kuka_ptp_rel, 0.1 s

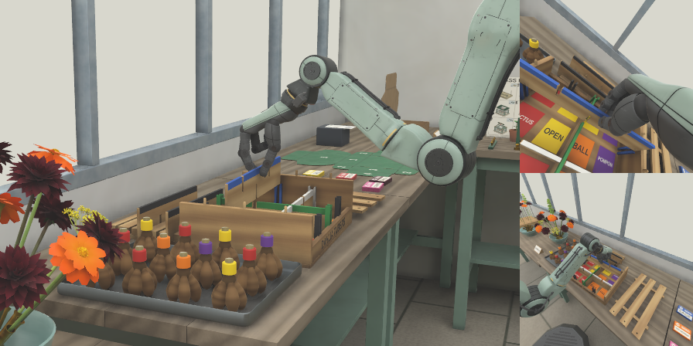R joints 42 10 115 8 -87 -10, 511 -317 150, 3 0 -100, 87 -49 3, 1, tips 20 45 148, 31 65 150, 9 65 150, -14 51 68. Torso joints 690. Base. Camera 776 1284 467, -16 -97 -20, -99 16 1

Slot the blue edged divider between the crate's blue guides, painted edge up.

PTP_REL {A1 -0.02, A2 -0.31, A3 -0.37, A4 -0.01, A5 0.67, A6 -0.08}
GRIP(0.0)
